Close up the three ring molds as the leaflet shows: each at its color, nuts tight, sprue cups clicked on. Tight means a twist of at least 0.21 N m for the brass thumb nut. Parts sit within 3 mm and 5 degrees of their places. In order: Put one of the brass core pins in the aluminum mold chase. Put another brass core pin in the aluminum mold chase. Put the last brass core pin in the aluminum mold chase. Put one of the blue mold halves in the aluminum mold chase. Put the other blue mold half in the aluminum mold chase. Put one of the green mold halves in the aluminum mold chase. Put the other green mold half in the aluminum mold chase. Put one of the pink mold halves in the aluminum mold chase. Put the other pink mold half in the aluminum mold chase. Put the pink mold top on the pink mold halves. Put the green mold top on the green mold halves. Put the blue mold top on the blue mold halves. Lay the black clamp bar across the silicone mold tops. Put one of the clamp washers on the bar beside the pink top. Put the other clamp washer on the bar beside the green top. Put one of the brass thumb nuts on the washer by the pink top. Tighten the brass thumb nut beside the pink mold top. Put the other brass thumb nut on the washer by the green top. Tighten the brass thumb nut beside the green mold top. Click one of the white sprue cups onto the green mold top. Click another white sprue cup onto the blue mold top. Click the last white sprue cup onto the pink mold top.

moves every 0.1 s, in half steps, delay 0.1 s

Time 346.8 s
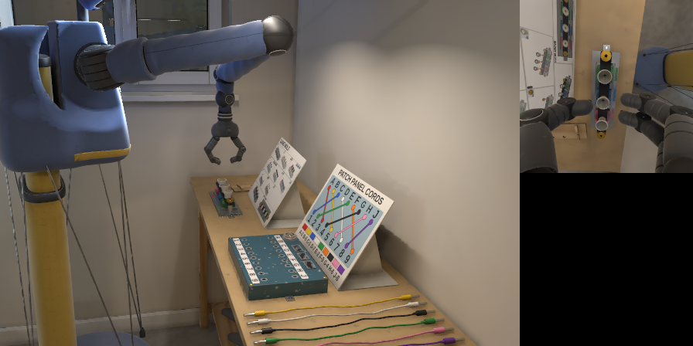C517 R464636738500600500402500479039t500468658i515530660m485530660e505509649

R498500494
R498498498
hold
R498498500
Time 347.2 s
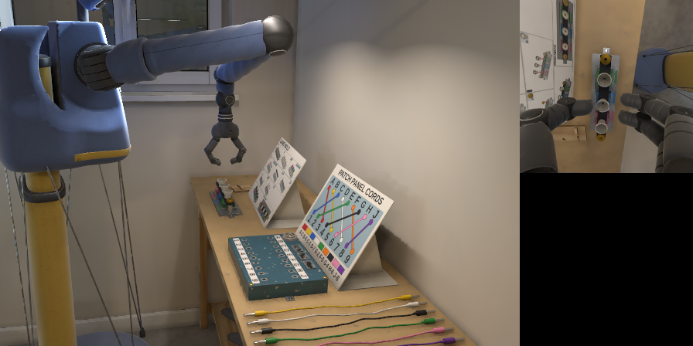C517 R465637736500600500402500479039t500468658i515530660m485530660e505509647

hold
hold
hold
hold
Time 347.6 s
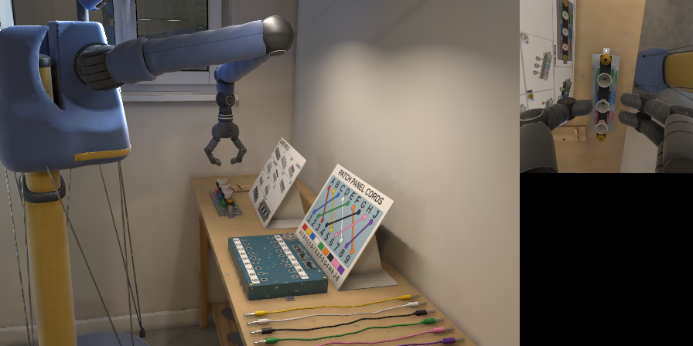C517 R465637736500600500402500479039t500468658i515530660m485530660e505509647

hold
hold
hold
hold
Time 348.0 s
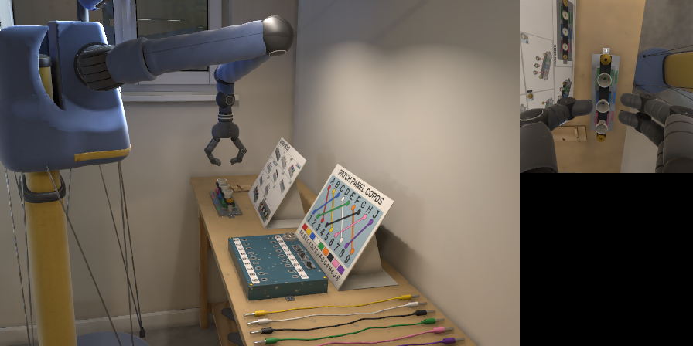C517 R465637736500600500402500479039t500468658i515530660m485530660e505509647

done
